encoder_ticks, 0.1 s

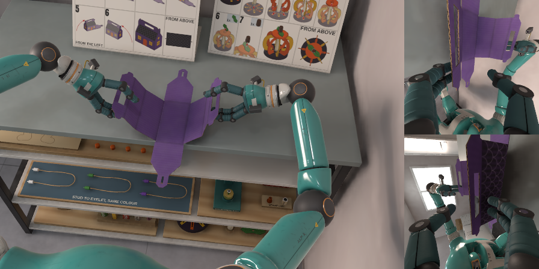R joints 83 54 -18 66 -56 86 -65, 620 -153 125, -2 95 -32, 1 -32 -95, 59, tips 0 -38 145, 12 37 147, -12 37 147. L joints 124 72 -88 87 -33 57 -62, 585 83 117, 2 -77 -64, 1 -64 77, 59, tips 0 38 146, 12 -37 147, -12 -38 146. Torso joints 349. Base. Camera -140 -169 970, 61 3 -79, 11 -99 5
2988,2665,1846,2803,1416,3025,1309,59,0,-38,145,12,37,147,-12,37,147,3454,2868,1051,3033,1672,2696,1337,59,0,38,146,12,-37,147,-12,-38,146,349,0,0,2048

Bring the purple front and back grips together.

3001,2667,1844,2817,1412,3011,1335,59,0,-39,145,12,37,147,-12,38,147,3456,2850,1054,3016,1673,2703,1335,59,0,39,146,12,-37,147,-12,-38,147,349,0,0,2048
